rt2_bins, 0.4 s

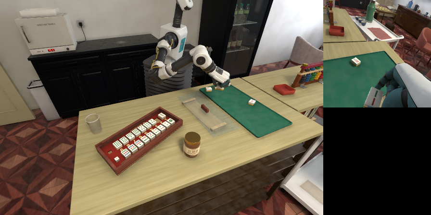R 534 -413 162, 2 35 -94, 100 8 5, 21, tips 15 21 124, 14 70 125, 7 45 63, -10 43 56, -22 42 51. Base. Camera 658 -1267 611, -42 69 -60, 86 50 -3

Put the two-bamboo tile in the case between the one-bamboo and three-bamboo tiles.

0 126 126 77 132 150 128 239 128 128 128 128 128 128 128 128 128 128 128 128 128 128 128 128 128 128
